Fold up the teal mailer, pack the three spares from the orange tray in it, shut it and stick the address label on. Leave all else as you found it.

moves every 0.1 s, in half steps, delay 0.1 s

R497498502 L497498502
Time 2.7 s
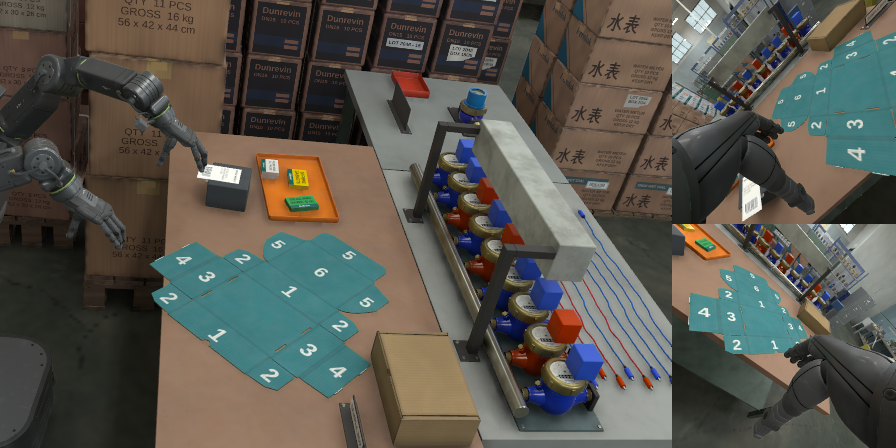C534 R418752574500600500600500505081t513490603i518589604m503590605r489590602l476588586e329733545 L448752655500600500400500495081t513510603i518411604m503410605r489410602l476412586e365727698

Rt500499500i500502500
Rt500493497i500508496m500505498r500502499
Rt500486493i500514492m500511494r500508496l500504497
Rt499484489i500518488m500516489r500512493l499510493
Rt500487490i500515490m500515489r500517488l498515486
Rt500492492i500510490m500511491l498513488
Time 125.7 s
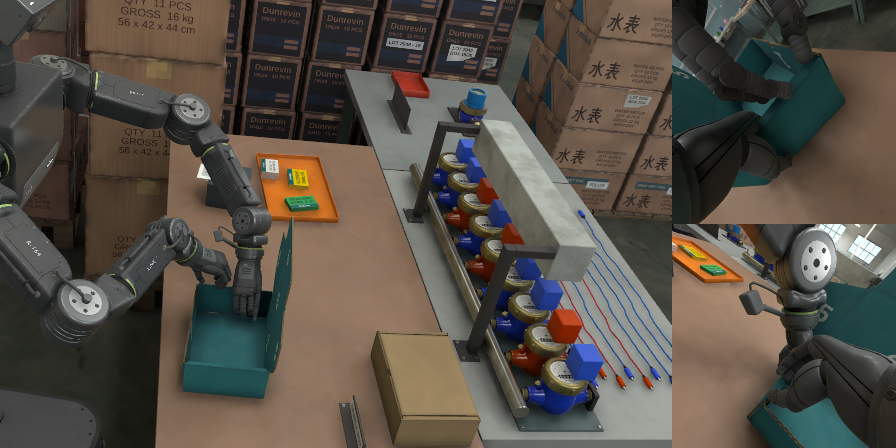C534 R476784593500597523595493530020t513523604i517555605m503556605r490556602l477558592e426742505 L496803595511599511503489599005t513460600i517442604m504442604r489443602l476410584e448724661

R498542501498500501500 Lr501501500
Lt501494498i500505499l500499499
R500538500t499498501 Li500506499l500498499
Rt499501500i500499499 Lr500502499
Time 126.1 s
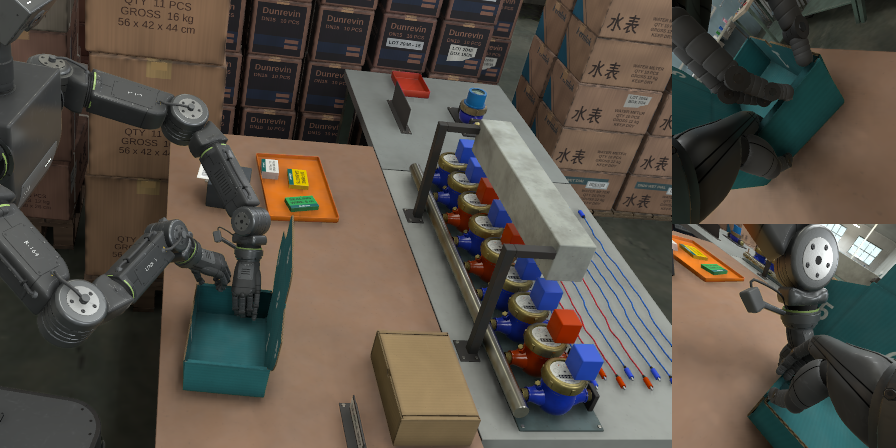C534 R476785593501597523595492531019t513524603i517555605m504556605r490556602l477558592e426742505 L495803595511599511502489599007t512460601i517441605m504441604r490443602l476411585e448724661

R503502501500500500500t500506499i500496499m500499500 L503502501
Rt500510498i500495499m500498500 Ll500502501
Lr500501500
Lt501493497
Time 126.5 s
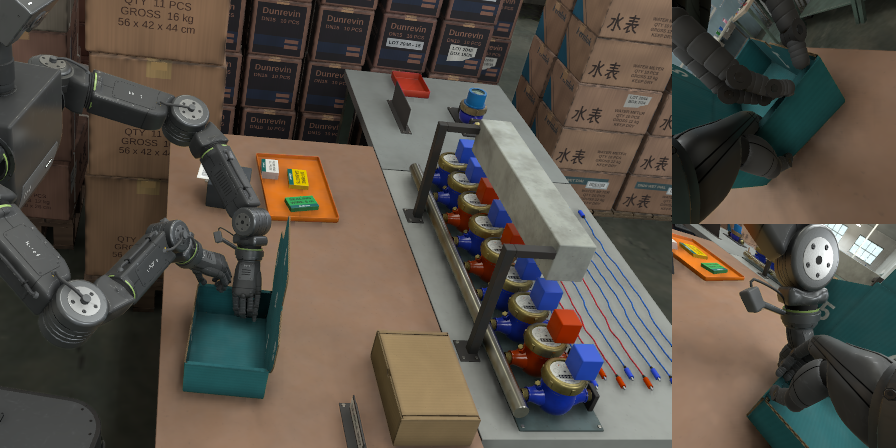C534 R477785593500597522595493531010t513530602i517551604m504554604r490556602l477558592e426742505 L496803595510599511503489599006t513460601i517442605m504442604r490444602l476411585e448724660

Ri500499500m500500501 Ll500499499
R494496499t499488503i500507501m500505502r500502500l500502500 Ll500498499
R493476485496498500500t499484503i500511502m500509502r500505500l500505500
R490450469491496501500i500509501m500510501 L499498503
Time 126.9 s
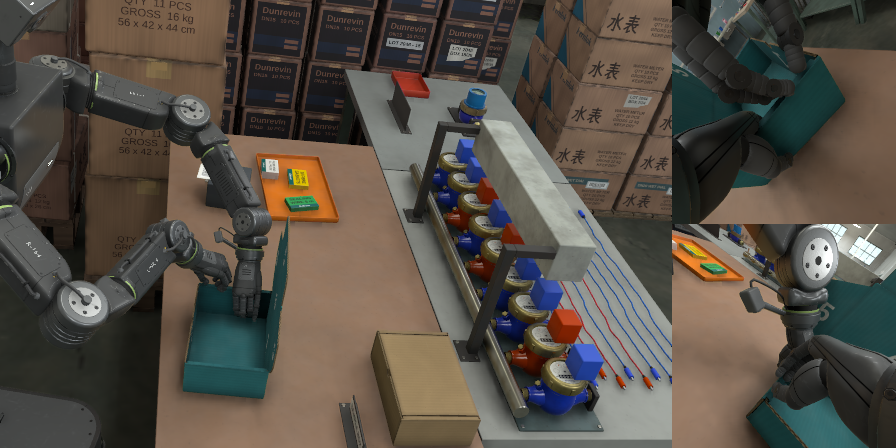C534 R476785593501597522595492531014t513528603i517554605m504555605r490557603l476559592e425743505 L496803595511599511503489599006t513460601i517442605m504442604r490443602l476410584e448724661

R490442461480486498500m500505500 Ll500501501
R491450463470472497500t500498500m499500500 L498498504l500502501
R496470479467456497500m500498500 L493498519
R503486493469444496500 L488498538500498500500
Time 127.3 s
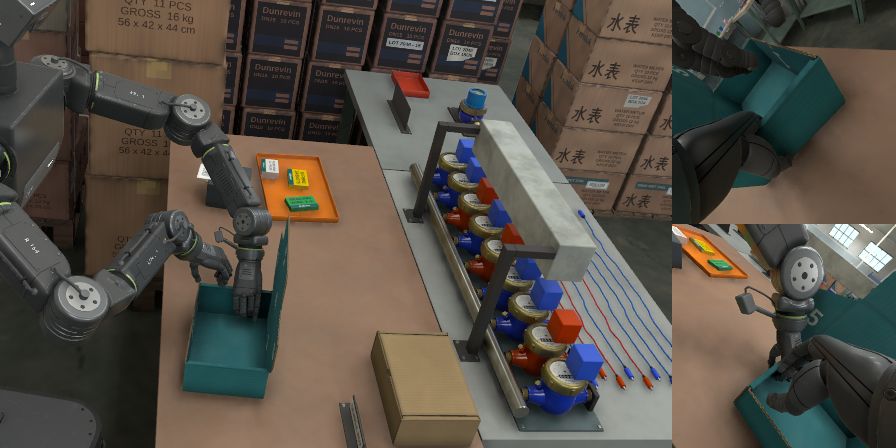C534 R475778587500599512592495540031t512518604i517560605m503562605r490561603l476563592e426737501 L496803596511599511503489599006t513460601i517442605m504442604r490443602l476411585e448724661

R506494501479454496500e519462505 L483498560l500499499
L480498578500496500500
L475498593
L472498604500496500500t501493497l500499499e472488583
